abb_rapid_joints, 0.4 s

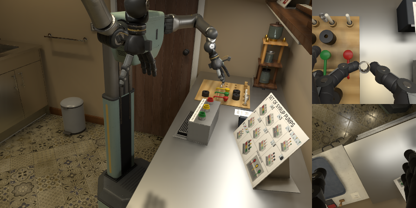R joints -10 139 6 94 -76 48 18, 449 -499 1321, 0 0 -100, 0 100 0, 126, tips 0 -75 145, 23 74 147, 0 74 147, -23 74 147. L joints 90 87 -100 135 -65 -33 -127, 451 399 1049, 48 11 -87, 22 -98 0, 14, tips 0 18 145, 23 -77 145, 0 -15 146, -23 -79 145. Torso joints 857. Base. Camera 974 -1141 1626, -51 74 -44, 82 58 3
T_ROB_R: MoveAbsJ [-10.3,139.5,6.1,93.9,-76.2,47.7,17.6], vmax, fine, tool0;
T_ROB_R: g_MoveTo 126.1;
T_ROB_R: Set_thumb [0.0,-75.3,145.1];
T_ROB_R: Set_index [23.0,73.6,146.7];
T_ROB_R: Set_middle [0.0,73.6,146.7];
T_ROB_R: Set_ring [-23.0,73.6,146.7];
T_ROB_L: MoveAbsJ [89.8,87.1,-100.4,134.6,-65.2,-32.6,-126.7], vmax, fine, tool0;
T_ROB_L: g_MoveTo 14.5;
T_ROB_L: Set_thumb [0.0,17.6,144.6];
T_ROB_L: Set_index [23.0,-77.2,144.7];
T_ROB_L: Set_middle [0.0,-14.6,145.7];
T_ROB_L: Set_ring [-23.0,-79.5,144.8];
Set_torso [857.4];
Set_base [0.0,0.0,0.0];

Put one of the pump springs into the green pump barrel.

T_ROB_R: MoveAbsJ [-10.0,140.5,5.5,93.4,-76.1,48.8,17.1], vmax, fine, tool0;
T_ROB_L: MoveAbsJ [98.3,70.3,-106.0,140.1,-72.5,-32.9,-110.2], vmax, fine, tool0;
T_ROB_L: g_MoveTo 0.0;
T_ROB_L: Set_thumb [0.0,10.5,142.3];
T_ROB_L: Set_index [23.0,-77.3,144.6];
T_ROB_L: Set_middle [0.0,-3.9,141.5];
T_ROB_L: Set_ring [-23.0,-79.2,144.9];
Set_torso [851.2];
